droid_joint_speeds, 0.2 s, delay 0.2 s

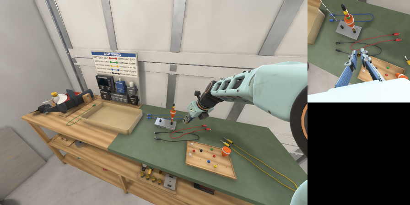R joints -45 14 -20 104 25 42 -42, 493 307 194, 26 35 -90, 81 -59 0, 15. Torso joints 277. Camera -8 188 616, 68 51 -53, 60 -80 0

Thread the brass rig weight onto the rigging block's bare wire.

[-0.38, 0.31, -0.06, -0.67, -0.34, 0.24, 0.93, 0.93, 0.000]
